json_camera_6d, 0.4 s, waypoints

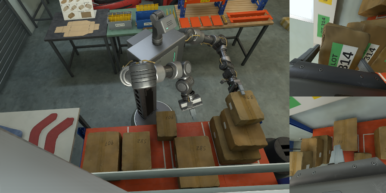R 269 114 930, 34 86 39, -94 34 7, 0. L 641 11 1162, 5 84 -54, 6 54 84, 110. Base. Camera 1318, -6 -54 -84
{"right": {"position": [0.269, 0.114, 0.930], "rotation": [0.068, 0.393, -0.917, -0.939, 0.335, 0.074], "gripper": 0.000}, "left": {"position": [0.641, 0.011, 1.162], "rotation": [-0.997, 0.077, 0.021, 0.059, 0.535, 0.843], "gripper": 0.110}, "base": [0.000, 0.000, 0.000]}

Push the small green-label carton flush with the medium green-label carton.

{"right": {"position": [0.269, 0.113, 0.930], "rotation": [0.068, 0.392, -0.918, -0.939, 0.335, 0.074], "gripper": 0.000}, "left": {"position": [0.637, -0.035, 1.192], "rotation": [-0.994, 0.095, 0.047, 0.091, 0.538, 0.838], "gripper": 0.107}, "base": [0.000, 0.000, 0.000]}
